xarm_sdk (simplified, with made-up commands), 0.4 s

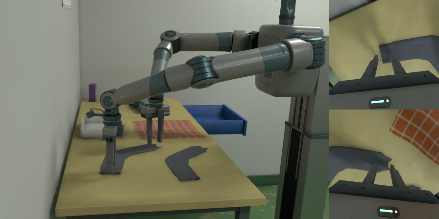R 597 -90 160, 0 0 -100, -90 -43 0, 44. L 802 181 159, 2 0 -100, -18 -98 0, 45. Base. Camera 828 1478 708, -17 -96 -24, -99 16 4
right.set_servo_cartesian([596.5, -90.4, 160.0, 179.9, 0.1, -64.4])
right.set_gripper_position(293)
left.set_servo_cartesian([802.0, 181.4, 159.5, -179.8, -0.8, -10.3])
left.set_gripper_position(296)
base.move(0.0, 0.0, 0.0)

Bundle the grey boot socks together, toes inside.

right.set_servo_cartesian([599.3, -91.3, 147.2, 179.9, 0.1, -63.9])
left.set_servo_cartesian([804.1, 180.3, 147.6, -179.8, -0.9, -10.3])
base.move(0.0, -0.1, 0.0)
